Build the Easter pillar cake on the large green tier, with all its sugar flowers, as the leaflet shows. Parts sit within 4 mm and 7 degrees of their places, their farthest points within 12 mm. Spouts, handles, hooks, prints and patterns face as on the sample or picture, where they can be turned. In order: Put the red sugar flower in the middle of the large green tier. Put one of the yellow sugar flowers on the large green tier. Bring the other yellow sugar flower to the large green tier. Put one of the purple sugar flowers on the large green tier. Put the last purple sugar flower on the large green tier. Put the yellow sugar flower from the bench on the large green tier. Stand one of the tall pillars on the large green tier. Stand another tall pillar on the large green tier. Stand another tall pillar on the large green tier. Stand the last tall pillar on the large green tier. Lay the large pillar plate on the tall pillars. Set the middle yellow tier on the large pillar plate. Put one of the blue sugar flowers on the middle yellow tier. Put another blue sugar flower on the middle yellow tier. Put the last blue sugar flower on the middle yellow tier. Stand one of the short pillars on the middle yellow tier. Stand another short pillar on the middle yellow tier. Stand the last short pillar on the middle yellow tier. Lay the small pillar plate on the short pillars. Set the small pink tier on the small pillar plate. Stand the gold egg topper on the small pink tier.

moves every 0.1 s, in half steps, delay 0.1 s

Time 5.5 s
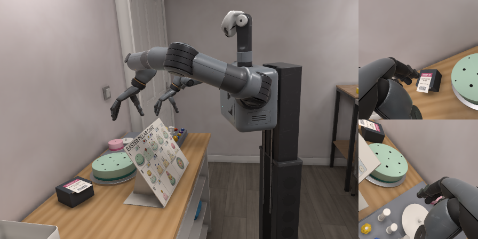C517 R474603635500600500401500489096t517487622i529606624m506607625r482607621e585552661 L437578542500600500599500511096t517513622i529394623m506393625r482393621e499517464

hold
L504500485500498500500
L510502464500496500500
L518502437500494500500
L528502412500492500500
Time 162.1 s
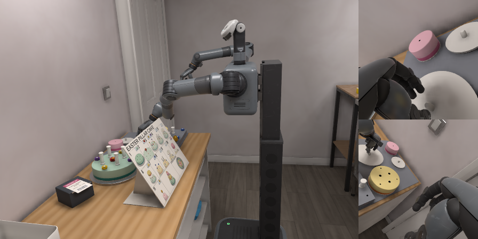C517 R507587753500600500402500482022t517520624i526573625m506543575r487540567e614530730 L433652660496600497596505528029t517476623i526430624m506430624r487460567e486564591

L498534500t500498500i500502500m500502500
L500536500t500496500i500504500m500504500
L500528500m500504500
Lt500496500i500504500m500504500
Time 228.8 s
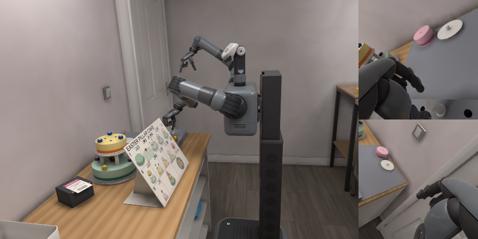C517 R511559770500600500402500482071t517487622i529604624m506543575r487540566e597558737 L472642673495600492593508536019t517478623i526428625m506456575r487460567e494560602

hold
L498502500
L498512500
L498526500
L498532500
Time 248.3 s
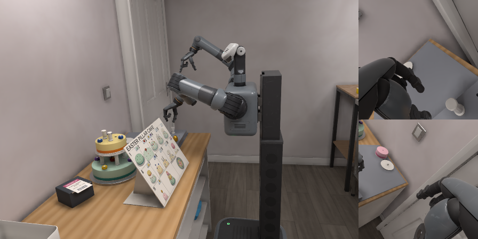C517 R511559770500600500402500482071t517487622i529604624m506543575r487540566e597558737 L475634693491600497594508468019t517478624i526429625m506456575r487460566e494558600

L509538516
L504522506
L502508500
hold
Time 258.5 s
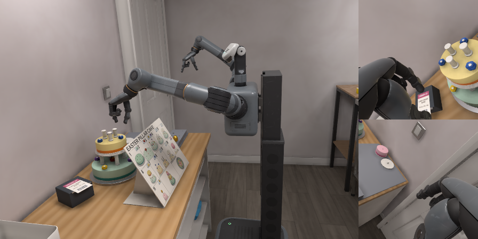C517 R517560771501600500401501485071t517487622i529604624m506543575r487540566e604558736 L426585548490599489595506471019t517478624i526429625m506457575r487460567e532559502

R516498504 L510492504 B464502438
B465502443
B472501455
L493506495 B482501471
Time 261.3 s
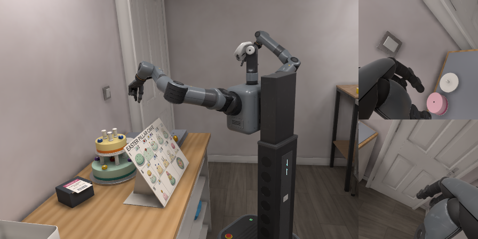C517 R631559783500600500410500543071t517487622i529604624m506543575r487540566e682558706 L430584649485599497563507423019t517478624i526429625m506457575r487460567e491559553

E606464
E601466
E577474
hold
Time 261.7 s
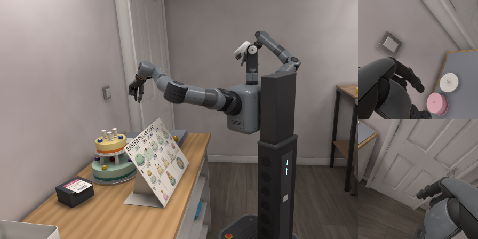C517 R632559783500600500410500543071t517487622i529604624m506543575r487540566e682558706 L430584649485599497563507422019t517478624i526429625m506457575r487460567e491559553

hold
hold
R498500500 L500500498
hold
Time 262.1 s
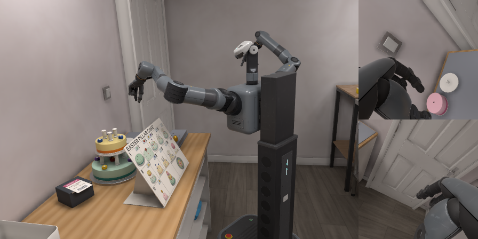C517 R632559783500600500410500543071t517487622i529604624m506543575r487540566e682558706 L430584649485599497563507422019t517478624i526429625m506457575r487460567e491559553

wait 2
Lt500501500i500499501m500500501
Lt500507501i501491502m500499510
Lt500519501i502480502m500492529
Lt500528499i503471498m500465545
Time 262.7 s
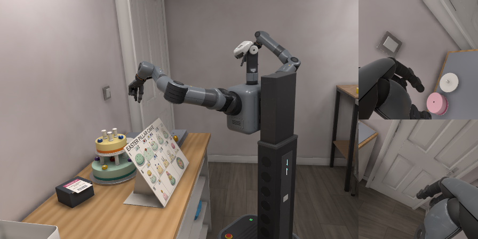C517 R631559783500600500410500543071t517487622i529604624m506543575r487540566e682558706 L430584649485599497563507422021t517480624i526426626m506457577r487460567e491559553

Lt500527498i502477498m500445539
R502500500 L500500502t500518497i502485497m500447522
Li501493498m500466504
Lm500485499
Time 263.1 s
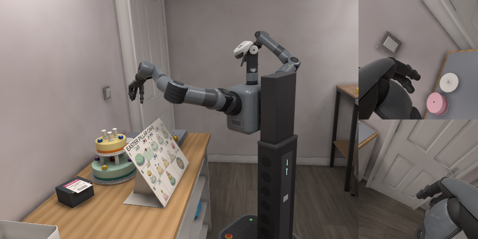C517 R631559783500600500410500543071t517487622i529604624m506543575r487540566e682558706 L430584649485599497563507422090t516509623i529397624m506408625r487460567e491559553

hold
hold
L496492504
L490490512t501498501i500501500m500503500
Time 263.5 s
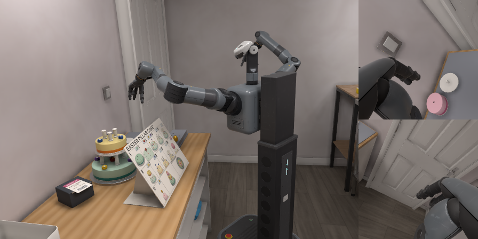C517 R632559783500600500410500543071t517487622i529604624m506543575r487540566e682558706 L430584650485599497563507422096t516513622i529398625m506393624r487460567e491559553

L482510524502494500500t500493502i499506500m500509500
R500500500 L475538534502488498500t500488501i499509499m500513500
L463566543502484496500t500487501i499508499m500512500
L455586553504482498500i499507499m500512500
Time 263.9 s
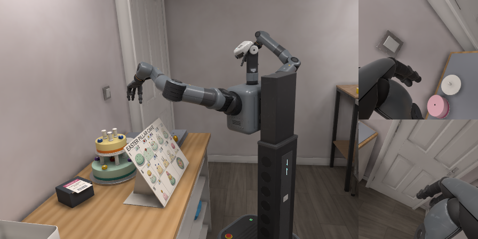C517 R632559783500600500410500543071t517487622i529604624m506543575r487540566e682558706 L427587654486599497566507425087t517507623i528405626m506401624r487460567e488558558

L451598559504482498500i499510500m500512500
L451602561504482498500t500496498i499512500m500512500
L451602563504480498500t500491499i499512500m500512500e471506582
L451602563504480498500t500489500i499512500m500512500e472512590
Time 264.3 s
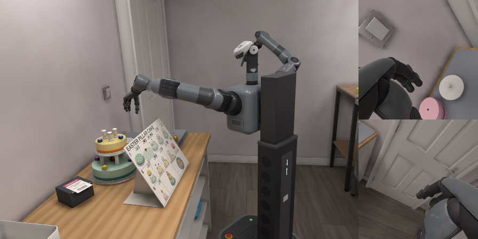C517 R632559783500600500410500543071t517487622i529604624m506543575r487540566e682558706 L417607667489599497576506435063t517497624i527417625m506416624r487460567e482558571

L451600563506480498500t500488500i500505500m500510500e474526594
L451600563506480498500t500489500i499505500m500505500e478542596
R498500500 L451600559504482498500t500490500i500503500m500503500e484552600
L453596557504482498500t500498500i500505500m500502500e494558598
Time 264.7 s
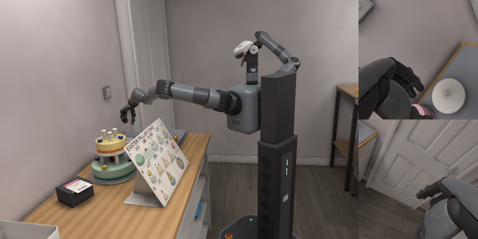C517 R632559783500600500410500543071t517487622i529604624m506543575r487540566e682558706 L406629680493600499585505448039t517483624i526427625m506429624r487460567e476563592

L461580547504482500500i500502500m500501500e501556588
L471562538504486500500t500501500
L482548524t500492499i500503499m500503499r500500499
L488540514t500498500i500499500m500500501r500500501
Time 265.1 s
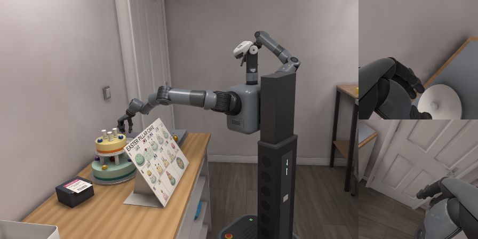C517 R631560784500600500410500543071t517487622i529604624m506543575r487540566e682558706 L398647691495600500591504459034t517481624i526430625m506430624r487460567e476575611

L494524506500498502500t500497500i500501500m500501500r500499500
Li500498500m500498500r500500501
Lm500499500
Li500499500
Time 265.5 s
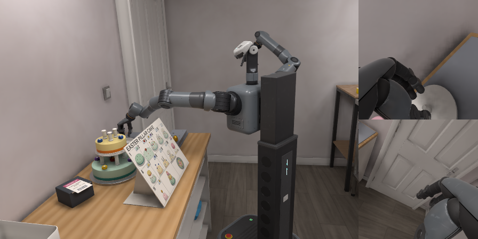C517 R631559783500600500410500543071t517487622i529604624m506543575r487540566e682558706 L396653693495600500591505460029t517477623i526431625m506431624r487459567e477580615

L500498502
hold
L500510498
R502500500 L498526494
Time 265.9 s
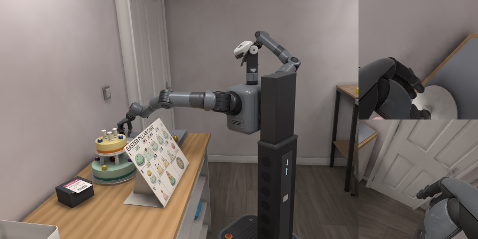C517 R631559783500600500410500543071t517487622i529604624m506543575r487540566e682558706 L396652693494600500591505460030t517477624i526430625m506430625r487460567e477580616

L498534494t500495500i500505500m500505500
L500530496
L500520498t500495500i500505500m500505500
Lt500496500i500505500m500506500
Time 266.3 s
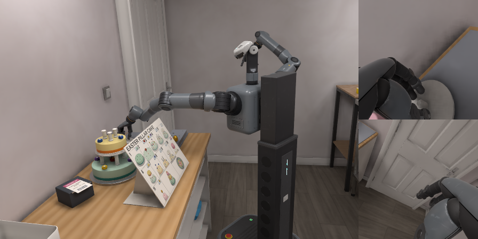C517 R632559783500600500410500543071t517487622i529604624m506543575r487540566e682558706 L396658692495600500591505460024t517473624i525433625m506433625r487460567e477583616

Lt500497500i500505500m500505500
Lt500496500i500505500m500506500
Lt500496500i500505500m500506500
Lt500496500i500505500m500506500
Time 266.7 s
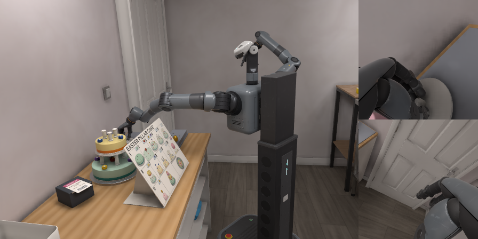C517 R632559783500600500410500543071t517487622i529604624m506543575r487540566e682558706 L396659692494600500591505460013t517469624i525439625m506440625r487460567e477584616

Lt500496500i499505500m500501499
Li499506500m500499499
Lt500500499
L500502500t500493498i500503498m500506498r500500499
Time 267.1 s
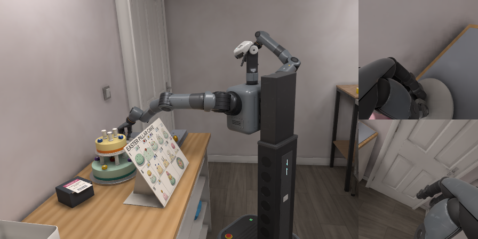C517 R632559783500600500410500543071t517487622i529604624m506543575r487540566e682558706 L396659692494600500591505460007t517467624i524443625m506442625r487460567e477584616

Lt501487496i500505497m500509498r500500497
L500504500t501490497i500502498m500506498
Lt502489497i500504498m500505498r500500497
Lt502488496i500505498m500506497r500500497
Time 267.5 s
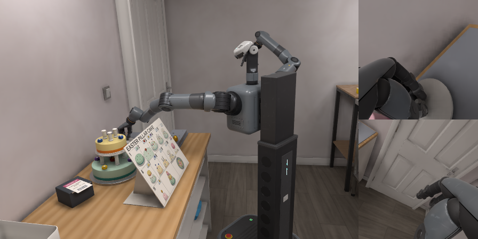C517 R632559783500600500410500543071t517487622i529604624m506543575r487540566e682558706 L396659692494600500591505460005t517466623i524445624m506443625r487460565e477584616

Lt502487496i500506498m500508497r500500497
Lt501485495i499507498r500500497
L500500498t502483494i499508497m500510496r500500497
L500480498
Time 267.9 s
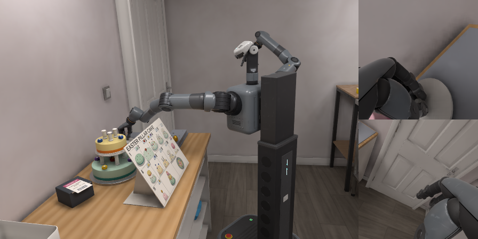C517 R632559783500600500410500543071t517487622i529604624m506543575r487540566e682558706 L396659692494600500591505460004t517465623i524445624m506443625r487460561e477584616

L498456496r500499497
R498498498 L498422484e495450468
R500498498 L503402466e493434450
L503398444500502498500t501483494r500499499e495432430
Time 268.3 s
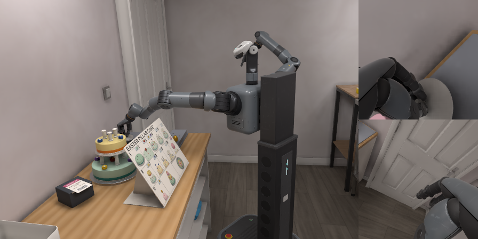C517 R631559784500600500410500543071t517487622i529604624m506543575r487540566e682558706 L396651691494600500591505460004t517465623i524445624m506444625r487459558e476578612

L503408422500506498500e497440412
L504422406500510500500
L506434396500514500500
L506440388500514498500
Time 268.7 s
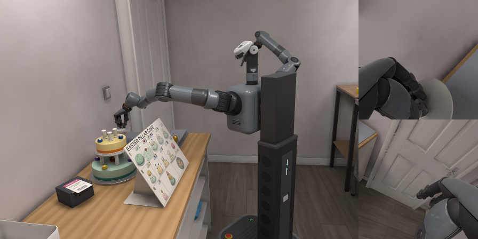C517 R631559784500600500410500543071t517487622i529604624m506543575r487540566e682558706 L397630675494600501590506456004t517465623i524446624m506444625r487458557e476565593

L506444386500512498500
R502500500 L506444390498510498500
L506446390498510498500
L506446390500510498500
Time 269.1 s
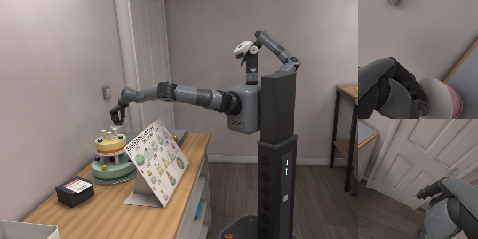C517 R631559783500600500410500543071t517487622i529604624m506543575r487540566e682558706 L398618651494600502585506448004t517465623i524446624m506444625r487458557e481561570

L506446386500510498500
L506444386500512498500
L506446386498512498500
L506446388498510500500
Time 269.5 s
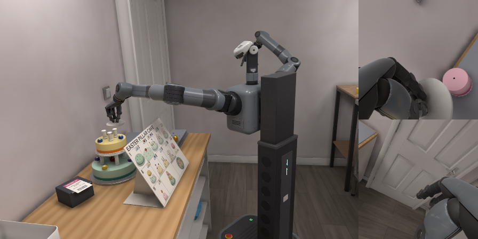C517 R631559783500600500410500543071t517487622i529604624m506543575r487540566e682558706 L399606627495600502581506442004t517465623i524446624m506444625r487458557e490562553

L506446390500510500500
L506450392500512498500i500506498m500510495r500499499e525516466
L504456400500514498500
L503472418500510498500
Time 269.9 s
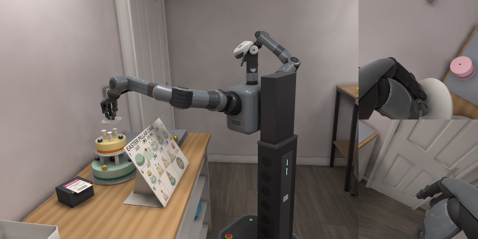C517 R632559783500600500410500543071t517487622i529604624m506543575r487540566e682558706 L401595603495600503576506435004t517465623i524446624m506444625r486458557e497565543

L503486432498506498500
L503502444498504500500
L503518452
L501530466
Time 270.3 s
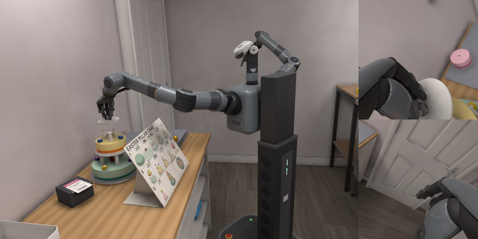C517 R631559783500600500410500543071t517487622i529604624m506543575r487540566e682558706 L401591588495600503572505431004t517465623i524445624m506444625r486457556e501567539

L500534482
R500500500 L500524494
hold
hold
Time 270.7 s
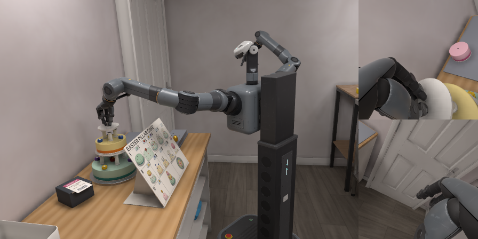C517 R631559783500600500410500543071t517487622i529604624m506543575r487540566e682558706 L401598583495600503572505431004t517465623i524445624m506444625r486457556e503568537

hold
hold
L500500500
R498500500 L500500498m500511494
L502498498
